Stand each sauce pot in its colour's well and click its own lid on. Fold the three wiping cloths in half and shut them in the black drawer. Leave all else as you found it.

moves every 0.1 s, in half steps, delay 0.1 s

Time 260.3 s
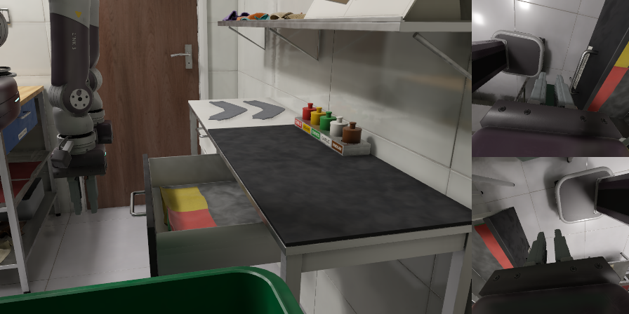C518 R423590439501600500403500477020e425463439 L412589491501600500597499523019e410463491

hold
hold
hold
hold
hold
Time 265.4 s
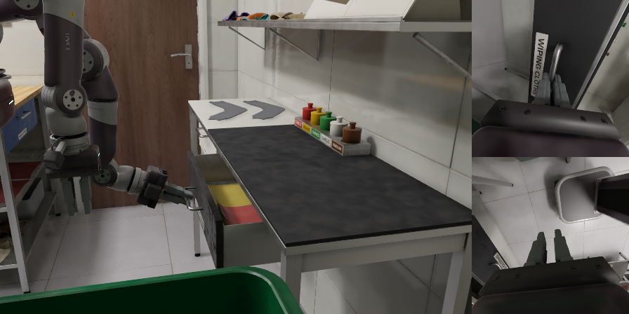C518 R421591439500600500403500477020e422463439 L472611504589540521539408510010e415518490

L558498506503502488500
L558498506503502488500
L558498506504502491500
L557500505503502493500
L551500503
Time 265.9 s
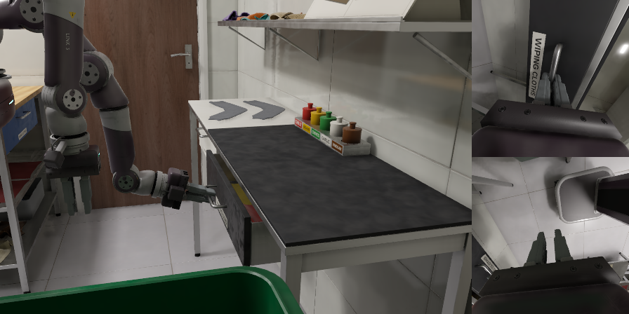C518 R421591439500600500403500477020e422463439 L487610508593530523529405507010e417525491

L546500501
L536500498
L524500495
L512500492
hold
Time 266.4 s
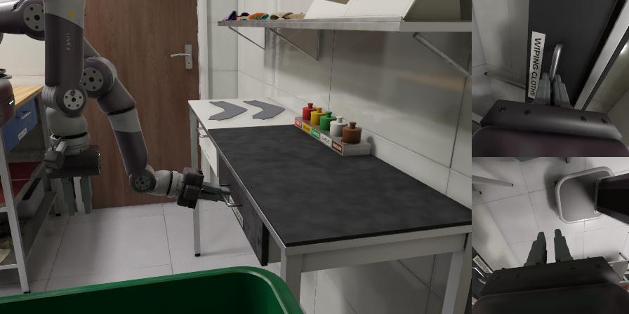C518 R422591439500600500403500477020e422463439 L496610510593529523528404507010e419529492

hold
L508500492
L511500496
L514500498
L513500499
L513500499
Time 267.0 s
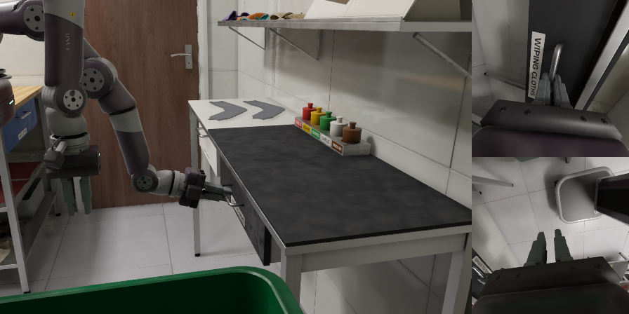C518 R422591439500600500403500477020e422463439 L497610510593529523528404507010e419529493

L513500499
L513500499
L515500500
L515500500
L513500501
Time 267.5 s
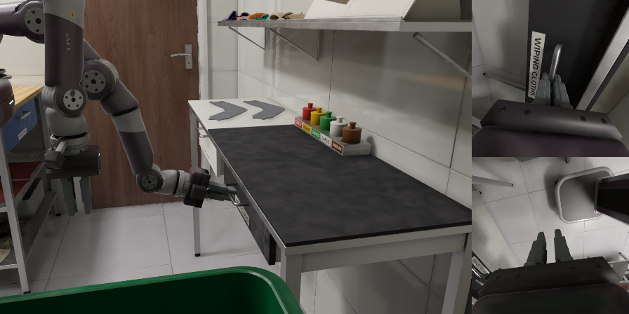C518 R422591439500600500403500477020e422463439 L500610511593529522528404507010e419530493

L509500500
L509500500
L509500500
L513500501
L517500501
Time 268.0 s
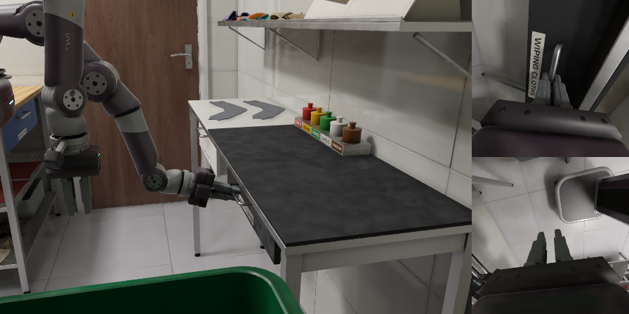C518 R421591439500600500403500477020e422463439 L503610511593529522528404507010e420531493

L500500500500500500500
L501500498
hold
R496498498
hold
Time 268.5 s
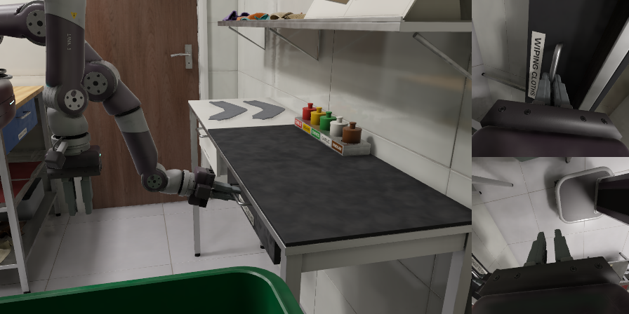C518 R422591439500600500403500477020e422463439 L503610511593529522528404507010e420531493

hold
L500498500
hold
hold
hold
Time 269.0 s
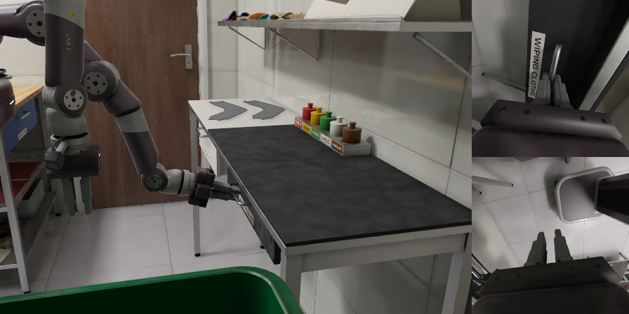C518 R422591439500600500403500477020e422463439 L503610511593529522528404507010e420531493

L498498499
hold
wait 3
L498498499500500500520
hold
hold
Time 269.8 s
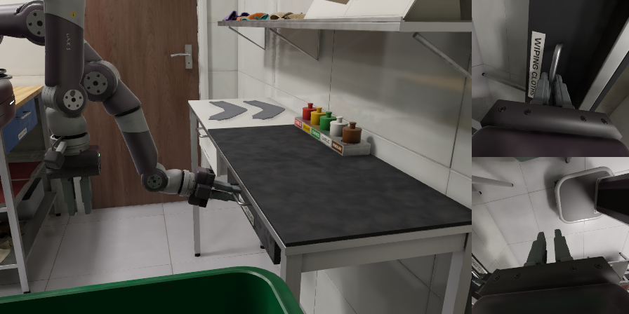C518 R422591439500600500403500477020e422463439 L503610511593529522528404507029e420531493

hold
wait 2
R498498499500500500505 L489496495
R498498499500500500517 L477492492501502498503
L461486489
R498500499500500500514 L447482487502500501507
